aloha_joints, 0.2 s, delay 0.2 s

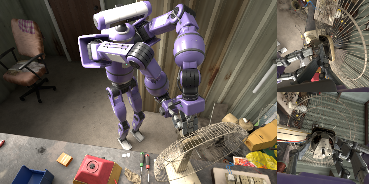R joints 122 19 -139 110 -147 98 69, 626 -67 370, 95 -30 2, -2 0 100, 86. L joints 134 27 -127 69 -44 48 -59, 665 -80 428, 37 -12 -92, 88 -28 39, 0. Torso joints 552. Camera 825 -484 1077, -55 40 -73, 60 80 -1
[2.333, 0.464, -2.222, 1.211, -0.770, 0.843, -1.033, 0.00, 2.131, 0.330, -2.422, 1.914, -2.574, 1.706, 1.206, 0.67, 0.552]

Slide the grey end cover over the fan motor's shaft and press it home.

[2.317, 0.457, -2.217, 1.195, -0.765, 0.856, -1.044, 0.00, 2.135, 0.320, -2.426, 1.923, -2.559, 1.704, 1.219, 0.67, 0.552]
